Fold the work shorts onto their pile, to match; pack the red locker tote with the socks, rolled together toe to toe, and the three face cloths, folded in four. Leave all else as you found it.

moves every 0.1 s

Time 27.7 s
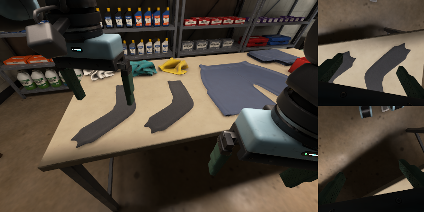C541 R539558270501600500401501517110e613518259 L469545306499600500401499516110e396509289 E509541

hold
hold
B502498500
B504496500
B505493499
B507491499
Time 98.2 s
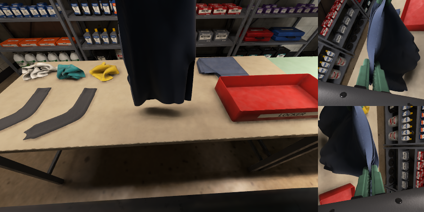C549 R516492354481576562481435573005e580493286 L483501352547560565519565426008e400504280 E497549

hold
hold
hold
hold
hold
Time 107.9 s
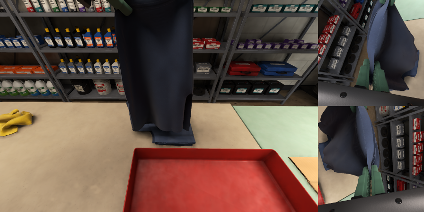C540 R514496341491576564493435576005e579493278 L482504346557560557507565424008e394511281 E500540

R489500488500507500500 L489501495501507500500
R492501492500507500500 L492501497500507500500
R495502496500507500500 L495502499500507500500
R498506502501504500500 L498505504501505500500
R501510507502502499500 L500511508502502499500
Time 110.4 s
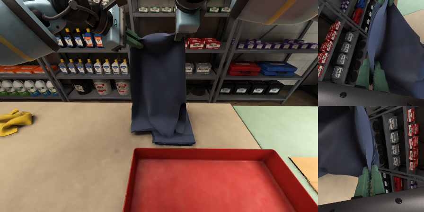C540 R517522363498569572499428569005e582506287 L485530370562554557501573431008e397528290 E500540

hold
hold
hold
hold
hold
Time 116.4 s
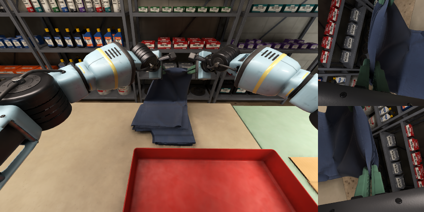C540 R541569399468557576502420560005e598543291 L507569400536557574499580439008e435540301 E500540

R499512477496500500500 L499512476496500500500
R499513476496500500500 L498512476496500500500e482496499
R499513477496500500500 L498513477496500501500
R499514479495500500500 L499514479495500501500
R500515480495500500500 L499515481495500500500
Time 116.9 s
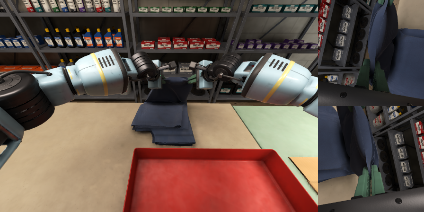C540 R540576386468563571502426567005e605544287 L506577387535563569499574433008e426539301 E500540

R500515481495500500500 L499515482495500500500
R500515481495500500500e508500495 L500515481495501500500
R500515482495500500500 L500515481495500500500
R500515482495500500500 L500514481495500500500
R500516482494500500500 L500515482495500500500
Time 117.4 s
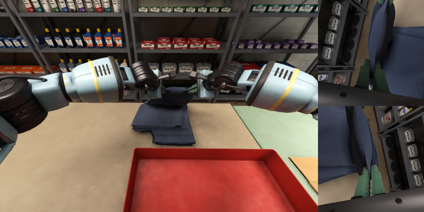C540 R540584376468569565502432573005e610545284 L506585377536569563499568427008e422542300 E500540

R500516482495500500500 L499515482495500500500
R500516482495500500500 L500516482495500500500
R500516482495500500500 L500516482495500501500
R500516482494500500500 L500516482495500501500
R500516482494500500500 L499515483495500500500
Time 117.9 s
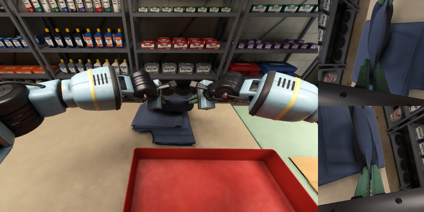C540 R540592367467574559502438578005e613548282 L506593368535574557498562421008e419544300 E500540

R500516482495500500500 L499516483494500500500
R500517483495500500500 L500517483494500500500
R500517483495500500500 L500517483495500500500
R500517483494500500500 L499516483495500500500
R500517484494500500500e503501498 L499517483494500500500e497503499
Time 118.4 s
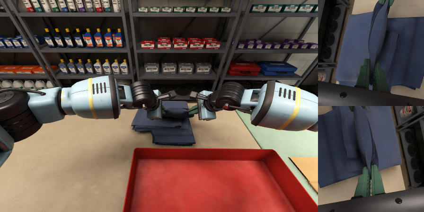C540 R539602357467580551502447585005e615551280 L505602358535580549498553415008e416548299 E500540

R499517484494500500500 L499517484494500500500
R499515486495500500500 L500515487496500500500
R500513488496500500500 L500513489496500500500
R500510491497500500500 L500509491
R500507494497500500500 L499506493498500500500
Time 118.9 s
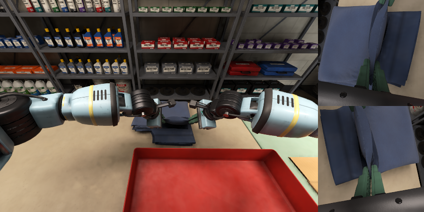C540 R539609350467583545502453588005e617552279 L505610351535583543498546411008e415550299 E500540

R500503497
L500501499
hold
hold
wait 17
R500502498 L500502499
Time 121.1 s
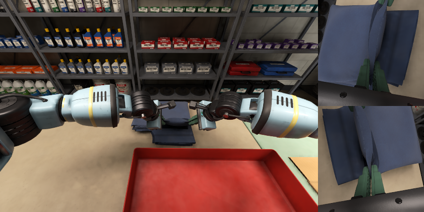C540 R539610349467584543502455589005e617553279 L505611350535584542498546411008e415551299 E500540

R500504497 L499504497
R500506495 L499506495499500500500
R500507494499500500500 L499507494
R500510493 L499509494
R500511493498500500500 L499510493499500500500
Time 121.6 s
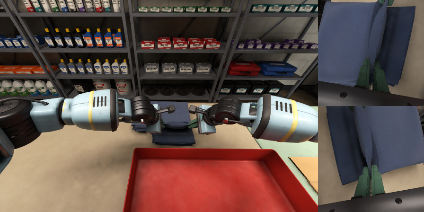C540 R539613347467584543502455589005e617554278 L505614348535584541498545411008e414552298 E500540

R500511493 L500511493498500500500
R500510493498500500500 L500510493498500500500
R500510494497500500500 L500509494498500500500
R500508496 L500508496498500500500
R500506497498500500500 L499506497
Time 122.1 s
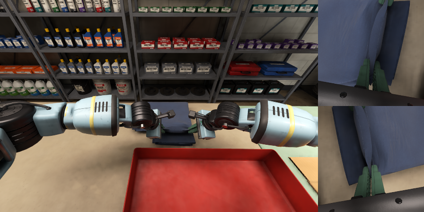C540 R539619344467585540502458591005e617556278 L505619345535585538498542409008e414555298 E500540

R500504497 L500504497499500500500
L500502498
R500502499
R500501500
hold
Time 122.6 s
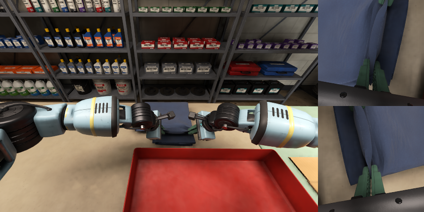C540 R539620343466586539502459591005e617557277 L505620344535585538498541409008e414556298 E500540

R500500500499500500508 L500500500499500500504
hold
R500500500499500500510 L500500500499500500510
R500500500499500500505
R500499500499500500504 L500499499499500500500
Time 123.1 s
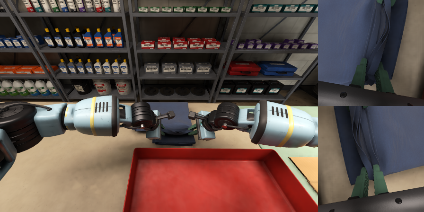C540 R539620343466586538502460592014e617557278 L505620344535586537498540408019e414556298 E500540

R500498499499500500500 L500499499498500500500
R500499497498500500503 L500499498498500500504
R500499493495500500500 L500499493495500500500
R500500488492500500500 L500499487492500500500
R499499481489500500500 L500499481489500501500
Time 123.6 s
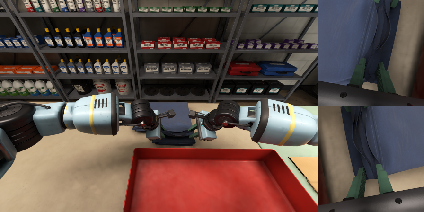C540 R539619340466589532502467594023e617556278 L505620341535589530498533406023e414555298 E500540

R500499476487500500500e501494500 L499500476488500501500
R500497476488500500500e501493500 L499497476488500500500
R501495480489500500506 L499494480489500500506
R502488486 L498488486493500500500
R504483492498500500503 L496483492497500500505e494487499
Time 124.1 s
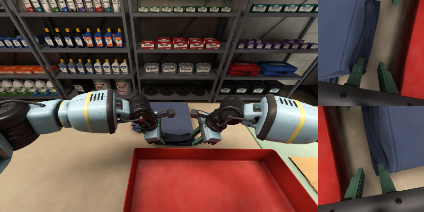C540 R539615329466593514502486599031e619553277 L504616330534593512498514401032e413554298 E500540

R505480494 L495480494
R506481496500500500503 L494481494
R507483496 L492483495
R507483496 L491483495500501500505
R508483495 L489483495
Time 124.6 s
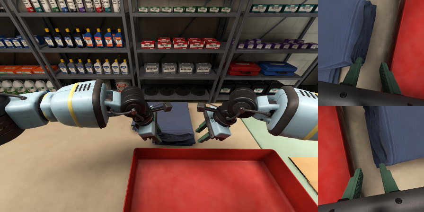C540 R542606326466593514502486599034e622549274 L500606327535593512498514401037e408548297 E500540

R508484495499500500505 L488484495500500500503
R509485496 L486485496
R509486496500500500503 L486485496
R509486496 L484486496
R510487495 L483487496500500500504
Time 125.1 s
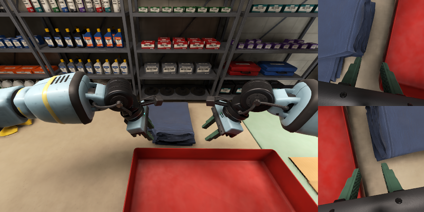C540 R547598324466593514502486599042e626546270 L492598325535593512498514401044e400544293 E500540

R509489496 L484489497
R507491497 L487491498
R506494497 L490494498
R505496498500500500503 L492496498
hold
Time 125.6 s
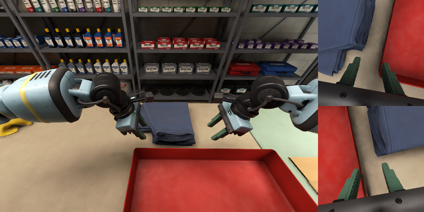C540 R551594322466593514502486599045e629545266 L486594324535593512498514401044e394542290 E500540

hold
hold
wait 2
R499500504500500500497 L502500504
R498501508500500500494 L504501508500500500495
R496502512 L507502512
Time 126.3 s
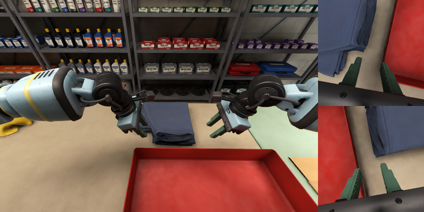C540 R550594325466593514502486599039e628545267 L487595326535593512498514401039e395542291 E500540

R495503515500500500495e492497510 L509503516500500500495
R494504518 L511504518e515500508
R493505519500500499495 L511506518500500500495e516500508
R493506518 L512506518
R494508517500500500495 L511508517500500500495
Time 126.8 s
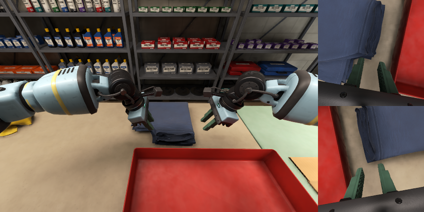C540 R547597334466593514502486599024e622544274 L493597335535593512498513401024e403543295 E500540

R494508517 L510508516
R494509515500500500495 L510509515501500500495
R494510514 L509510514
R495511513501500500495 L509511513500500500496
R494510512 L508511511
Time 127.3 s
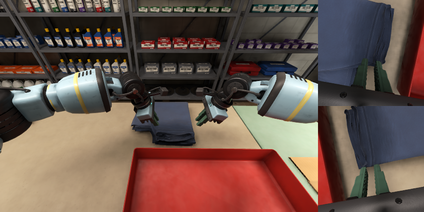C540 R544602342466593514502486599014e616547279 L498603342535593512498514401015e411546298 E500540

R494511510500501500495 L508511510500500500495
R494512508 L507512509
R495512507500500500500 L506513507
R495513506 L505513506
R495515505 L505515505
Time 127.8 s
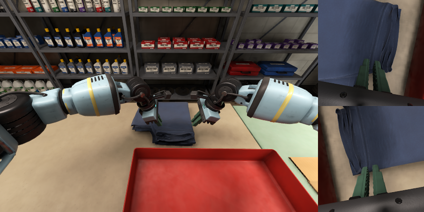C540 R541608345466593514502486599009e612550283 L501609346534593512498514401010e417550299 E500540

R494517504 L505518505
R494519504501500500503 L505520505501500500497
R496520503500500500503 L504520503
R497519501500500500496 L504518501
R498516496 L503516496
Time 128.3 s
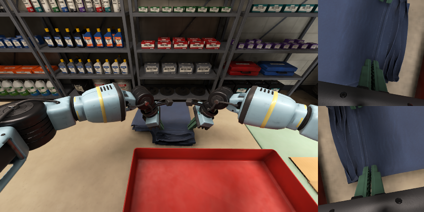C540 R538619347466593514502486599004e609555284 L504620348534593513498514401003e421556299 E500540

R499514491 L502513491
R500509486 L500508486
R500505482500500500497e509498493 L499505482
R500503480e510496493 L499503480
R500502479499500500507 L500503479
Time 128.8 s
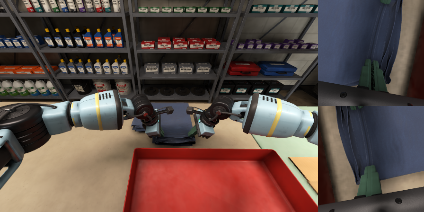C540 R538622339466593514502485599000e612556282 L504623340535593513498515401003e417557299 E500540

R500502479 L500503479
R501501480 L499501480
R501496483 L499496482
R501490487500500500506 L499490486499500500506e494490499
R502484491 L498484491
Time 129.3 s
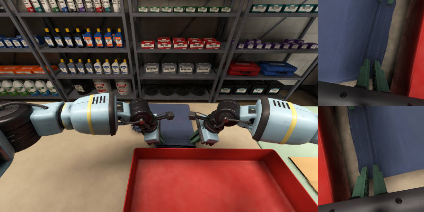C540 R538620331466593514502486599010e617555278 L503621331535593513498514401008e413555298 E500540

R504481494500500500504 L496481494500500500506
R505481496 L495481496
R505481497500500500504 L495481497500500500504
R505482496 L494483496
R506484494499500500505 L493484495500500500505
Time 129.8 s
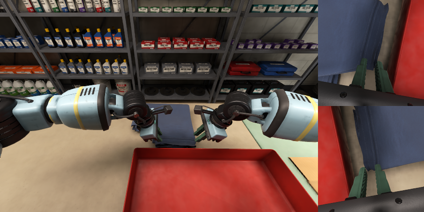C540 R541610328466593514502486599023e621550275 L500611329535593513498514401023e409550297 E500540

R507484495 L492484494
R507485495500500500504 L492485494500500500504
R507486494 L491485494
R508486493500500500505 L489486494499500501505
R507486493 L489486494
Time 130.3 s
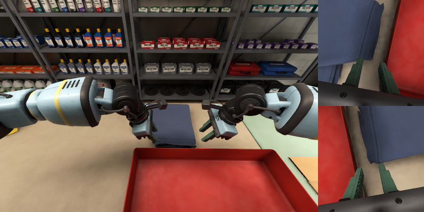C540 R545602324466593514502486599032e624547271 L495603325534593512498514401032e404546295 E500540

R508486493500500500504 L489487493500500500504
R509487493 L487488492
R509488492500500500505 L486488492500500500505
R509488492 L486488492
R510489492500500500503 L486489492
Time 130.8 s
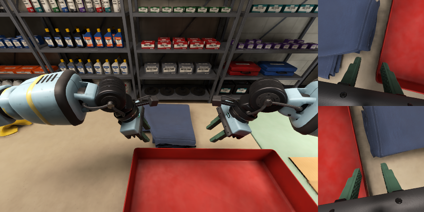C540 R550595320466593514502486599044e629545266 L488596321534593513498514401041e396542291 E500540

R509491493e506492491 L486491493
R507493494e506495492 L488493494500501500504
R506495496e504497494 L491495496e493494495
R505497496 L494497497
L497497499
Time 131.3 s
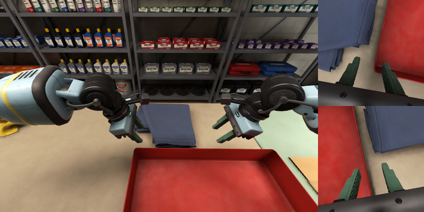C540 R553592317466593514503486599044e631543262 L483592319535593513497514401045e391540288 E500540

L499500499
hold
hold
R499500505 L502500505
R497500511501500500496 L504500511501500500495
R496501518 L506501517
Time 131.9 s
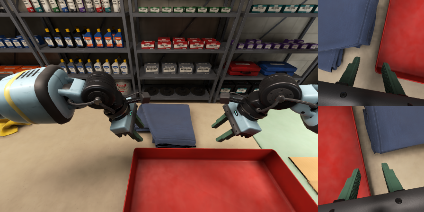C540 R552592319466593515502485599040e631543263 L484592321535593513498515401044e392540289 E500540

R495502522502500500495 L508502522502500500491
R494502525502500500500 L509503525502499500500
R493503527503500500496 L510504526503500500496
R493505527503500500500 L510505527503500500500
R493506526503500500495 L510506526503500500495
